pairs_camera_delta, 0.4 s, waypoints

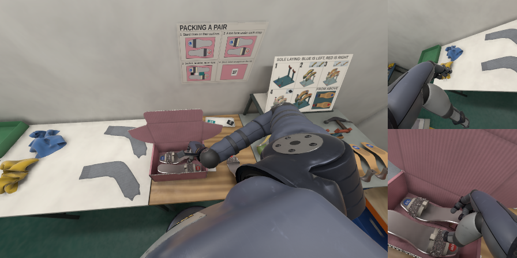R -27 137 671, -33 59 74, -7 -79 61, 27, tips 15 18 125, 15 75 126, 7 44 74, -10 40 66, -21 39 60. L -562 195 207, 0 60 80, 56 66 -50, 96, tips 15 12 123, 21 -106 124, 4 -106 125, -13 -107 122, -28 -104 102. Base. Head -34 53. Camera 764, 0 -60 -80

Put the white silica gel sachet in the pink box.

R: position x=+93 y=+6 z=-7 rotation rx=+0.0 ry=+4.8 rz=-1.2 grip=+3 thumb thumb_x=+0 thumb_y=-2 thumb_z=+0 index index_x=+0 index_y=+2 index_z=+0 middle middle_x=+0 middle_y=+0 middle_z=+0 ring ring_x=+0 ring_y=+0 ring_z=+0 little little_x=+0 little_y=+0 little_z=+0 | L: position x=+0 y=+0 z=+0 rotation rx=+0.0 ry=-0.1 rz=+0.0 | base forward=+0 left=+0 turn_left=+0.0 | head pan=+0.1 tilt=+0.0
